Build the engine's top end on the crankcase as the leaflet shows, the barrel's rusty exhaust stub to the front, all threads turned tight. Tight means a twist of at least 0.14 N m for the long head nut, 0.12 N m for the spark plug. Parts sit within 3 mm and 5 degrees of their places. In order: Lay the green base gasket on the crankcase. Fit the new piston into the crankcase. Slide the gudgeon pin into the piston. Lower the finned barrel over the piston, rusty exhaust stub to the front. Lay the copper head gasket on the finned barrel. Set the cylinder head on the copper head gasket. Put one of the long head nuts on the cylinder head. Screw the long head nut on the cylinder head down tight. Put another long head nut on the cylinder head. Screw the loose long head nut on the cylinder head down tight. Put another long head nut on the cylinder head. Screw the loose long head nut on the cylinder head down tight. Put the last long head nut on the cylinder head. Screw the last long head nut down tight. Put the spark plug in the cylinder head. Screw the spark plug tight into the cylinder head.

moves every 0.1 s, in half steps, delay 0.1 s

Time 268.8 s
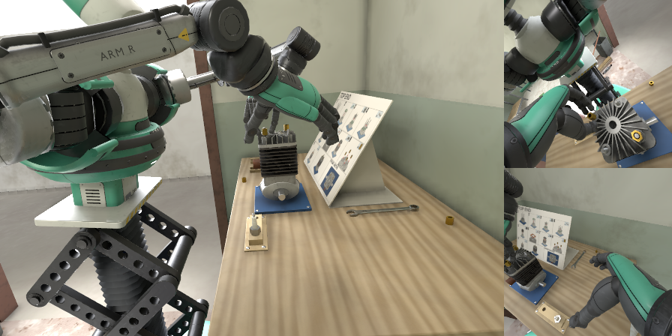C518 R513527369492582557599500514096t515483620i521611621m504611622r487612619l472609599e423508293 L506536437500600500599500514020t515471625i524436625m506436625r490459566l479461559e487497504

L499500504500386500500
L497498505500384500500e443496590
L498498501500382500500
L499498498500382500500e430486579
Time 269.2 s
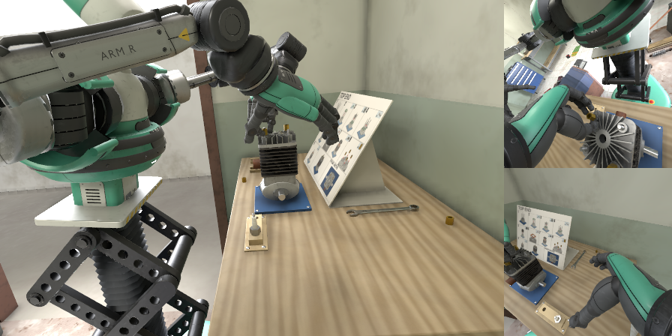C518 R513527369492582557599500514096t515483620i521611621m504611622r487612619l472609599e423507293 L506536437500600501556499583020t515471625i524436625m506436625r490459566l479461559e476496522

Re502502499 L499500498498384501500
L498498499498384499500e427472557
L498502501499390498500
L500496500499398498500e452456521
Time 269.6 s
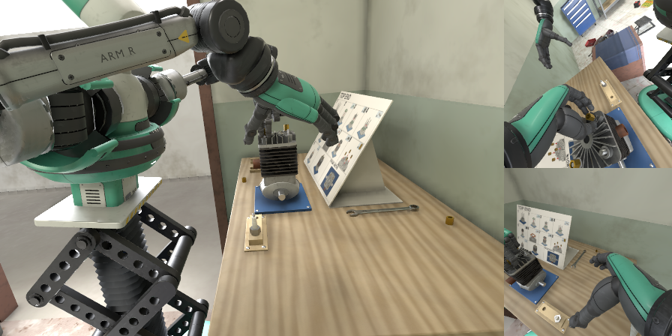C518 R513527369492582557599500514096t515483620i521611621m504611622r487612619l472609599e423508293 L507536437499600501477499597020t515471625i524436625m506436625r490459566l479461559e462491533

L498500499499404498500
L498498499499404498500
L499500498499402498500e499448477
L500500500500398500500
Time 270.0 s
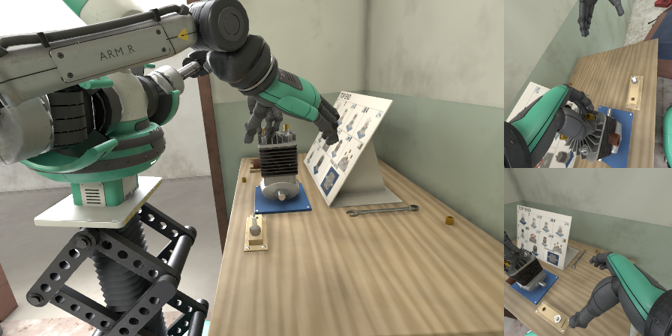C518 R513527369492582557599500514096t515483620i521611621m504611622r487612619l472609599e423507293 L506537437499600500426500567020t515471625i524436625m506436625r490459566l479461559e458485534

L500500500500396500500e527430436
L499498498500390500500
L499498498502394499500
L499498498502430499500e526458427
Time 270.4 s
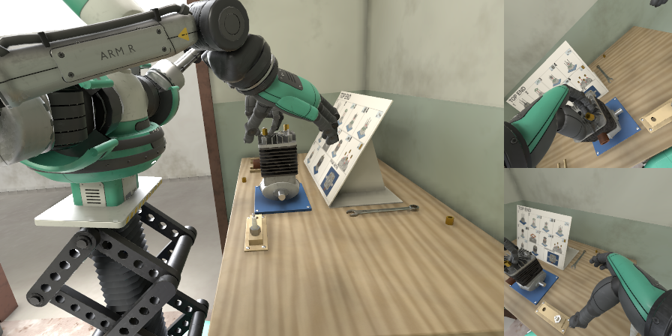C518 R513527369492582557599500514096t515483620i521611621m504611622r487612619l472609599e423508293 L506537437499600499400499497020t515471625i524436625m506436625r490459566l479461559e463471522

L500500500502472499500
hold
hold
hold
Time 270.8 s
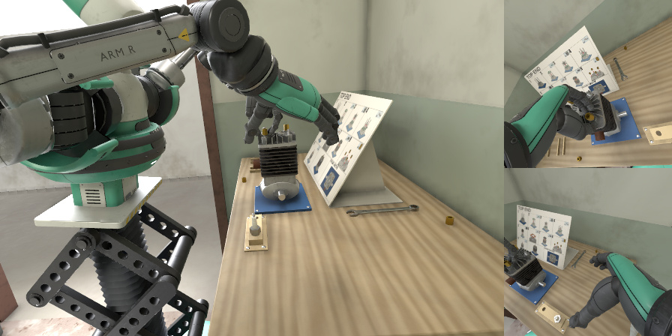C518 R513527369492582557599500514096t515483620i521611621m504611622r487612619l472609599e423508293 L506537437500600499403500476020t515471625i524436625m506436625r490459566l479461559e466466513

hold
hold
L498496501t500494500i500505500m500505500
L499494502
